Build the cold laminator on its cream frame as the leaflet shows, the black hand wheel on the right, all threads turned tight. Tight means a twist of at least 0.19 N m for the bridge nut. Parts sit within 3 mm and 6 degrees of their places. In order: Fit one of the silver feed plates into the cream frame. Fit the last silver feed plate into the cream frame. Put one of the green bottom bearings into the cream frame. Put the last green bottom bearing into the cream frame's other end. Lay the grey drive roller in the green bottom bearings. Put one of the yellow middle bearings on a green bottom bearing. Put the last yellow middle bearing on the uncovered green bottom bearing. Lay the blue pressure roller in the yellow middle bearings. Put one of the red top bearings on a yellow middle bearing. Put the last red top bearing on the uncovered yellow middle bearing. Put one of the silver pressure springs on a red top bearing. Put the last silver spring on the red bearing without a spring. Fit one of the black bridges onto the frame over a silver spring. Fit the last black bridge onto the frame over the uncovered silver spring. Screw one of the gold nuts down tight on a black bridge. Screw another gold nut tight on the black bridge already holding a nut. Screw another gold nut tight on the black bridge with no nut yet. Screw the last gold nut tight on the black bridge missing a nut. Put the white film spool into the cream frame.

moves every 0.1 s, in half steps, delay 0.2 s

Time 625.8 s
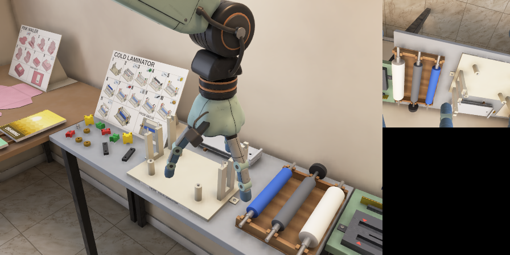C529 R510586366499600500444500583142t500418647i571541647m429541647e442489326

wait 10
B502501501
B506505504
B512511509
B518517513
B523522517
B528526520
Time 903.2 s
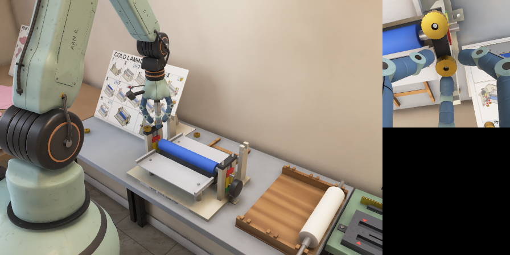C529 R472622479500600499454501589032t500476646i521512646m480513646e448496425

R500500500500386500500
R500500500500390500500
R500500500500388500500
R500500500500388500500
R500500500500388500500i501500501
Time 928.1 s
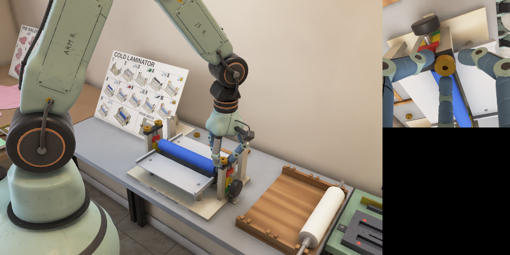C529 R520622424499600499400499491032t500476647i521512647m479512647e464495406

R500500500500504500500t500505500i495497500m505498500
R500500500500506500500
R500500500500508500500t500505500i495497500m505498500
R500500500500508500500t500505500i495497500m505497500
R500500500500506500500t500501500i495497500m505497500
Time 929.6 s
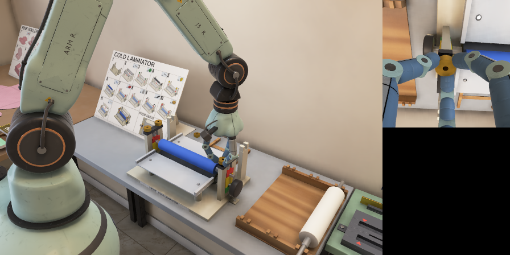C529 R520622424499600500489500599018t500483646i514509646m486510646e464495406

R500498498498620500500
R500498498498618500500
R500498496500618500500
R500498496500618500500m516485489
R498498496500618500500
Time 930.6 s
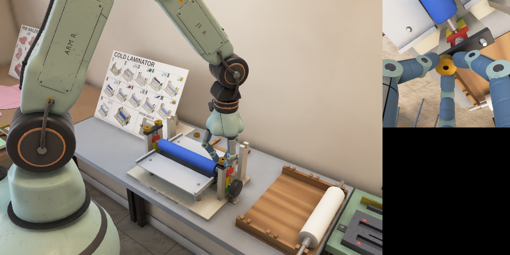C529 R521622424499600500591501458018t500483646i515508646m486510646e465495406

R498498498500618500500i481490488m515485489
R498498498500616500500
R498498498500618500500
R498498500498618500500
R498498500498620500500
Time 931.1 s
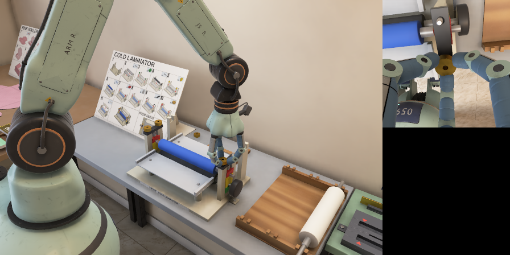C529 R521622424500600500503500400017t500482646i514508646m486509646e465495406

R498498500500618500500
R498498500500610500500
R498498500500568500500
R500498500500526500500i483490489m515485489
R500498500
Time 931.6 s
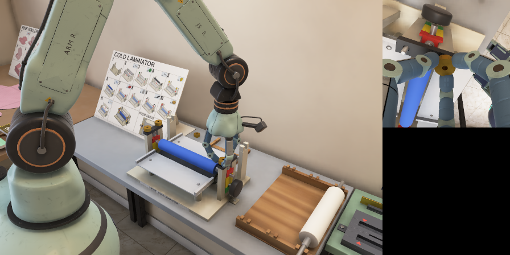C529 R521622424499600500414499450017t500482646i514508646m485509646e465495406

hold
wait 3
R500496502
hold
hold
R500498502500494500500t500508497i491494496m508492496
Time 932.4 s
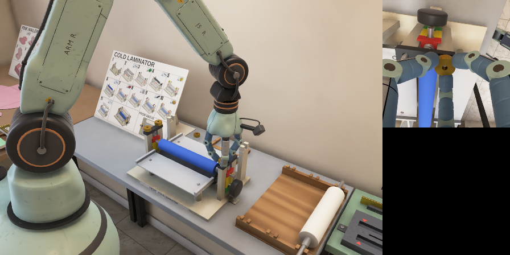C529 R521622424499600500413499452018t500482646i514508646m485508646e465495406

R500498502500482500500t500499500i499500500m501500500
R500496500500442500500t500498500i502501500m498501500
R498498500500402500500t500496499i503501499m497502499
R498500500500386500500t500495499i505502499m495503499
R500500500500382500500t500495500i505502500m496503500
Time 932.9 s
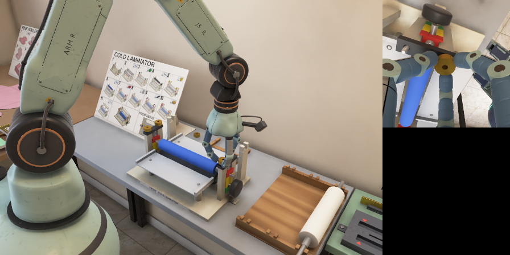C529 R521622424499600499440499420023t500479647i516510646m483509646e464495406

R500500500500380500500t500498501
R500500500500384500500
R500500500500382502500t500501500
R500500500500382502500
R500500500500382500500
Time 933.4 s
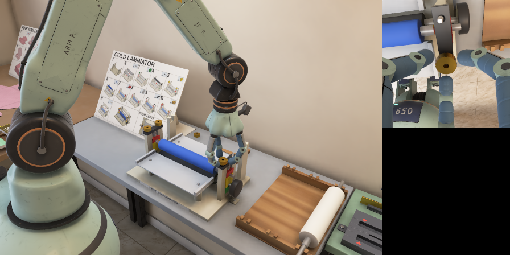C529 R520622424499600499545500411032t500475647i520512646m479512646e464495406

R500500500500382500500
R500500500500382500500
R500500500500384502500
R500500500500384502500
R500500500500382500500
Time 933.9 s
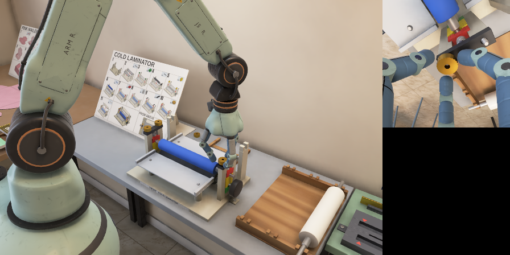C529 R520622424499600499600501502032t500476646i521512646m479512646e464495406

R500500500500382500500
R500500500500380500500
R500500500500382500500
R500500500500382500500
R500500500500382500500
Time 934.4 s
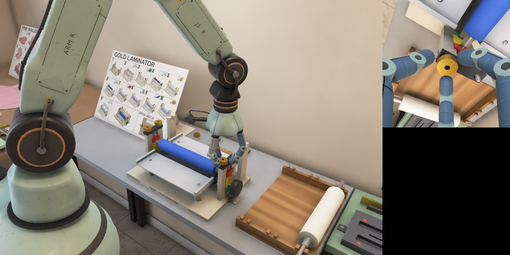C529 R520622424500600499542501591032t500476646i521512646m479512646e464495406

R500500500500382500500
R500500500500380500500
R500500500500382500500
R500500500500382500500
R500500500500380500500
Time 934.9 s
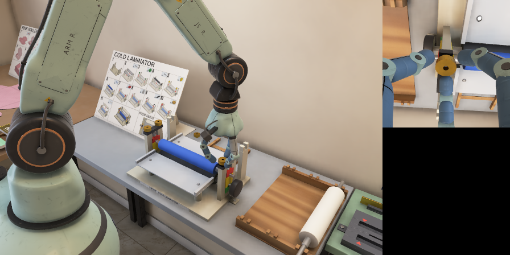C529 R520622424499600500438500578032t500476646i521512646m479512646e464495406

R500500500500382500500
R500500500500390500500
R500500500500432500500
hold
hold
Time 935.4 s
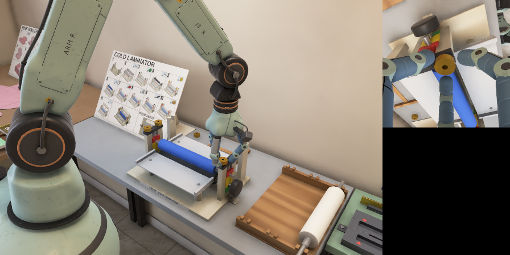C529 R520622424499600500400499491032t500476646i521512646m479512646e464495406

hold
hold
hold
R500502500
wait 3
R500500500500502500500t500505500i496498500m504498500
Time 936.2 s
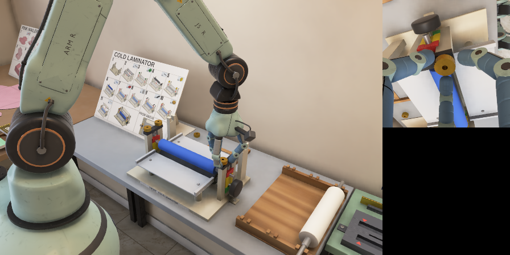C529 R520622424499600500400499492032t500476646i521512646m479512646e465495406

R500500500500506500500
R500500500500506500500t500505500m504498500
R500500500500506500500t500499500i496498500m504498500
R500500500500508500500t500499500i496498500m504498500
R500500500500516500500i496498500m504497500
R500500500500552500500t500503499i497499499m503498499
